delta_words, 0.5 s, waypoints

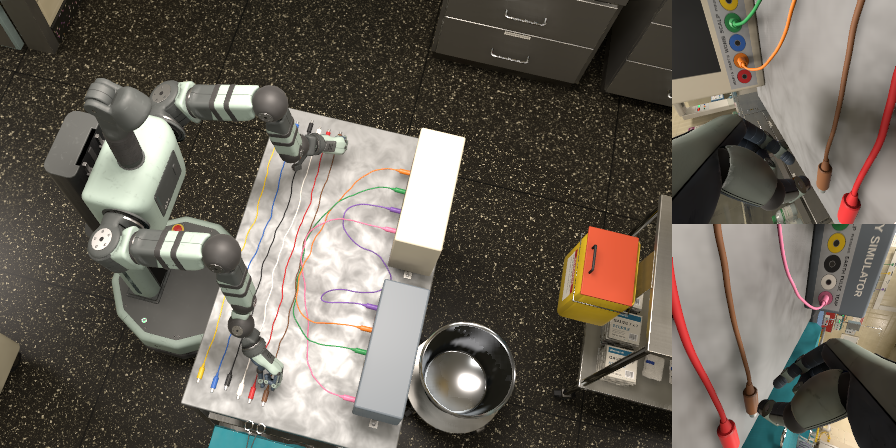R -136 1990 345, -17 71 -68, 97 -1 -25, 8, tips 13 25 105, 13 54 105, 6 37 62, -8 34 55. L 54 1982 1094, 17 70 69, -97 -1 25, 8, tips 13 -24 104, 13 -54 105, 6 -37 62, -8 -34 55. Base. Camera 2026, 2 92 38, 100 -2 0

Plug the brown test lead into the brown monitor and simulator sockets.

R left 2 down 24 away 4 tipaway 0 open 1t500499500i500500500m500500500r500500500 L down 32 away 6 ccw 1 open 1t500500500i500500500r500500500 B500500500
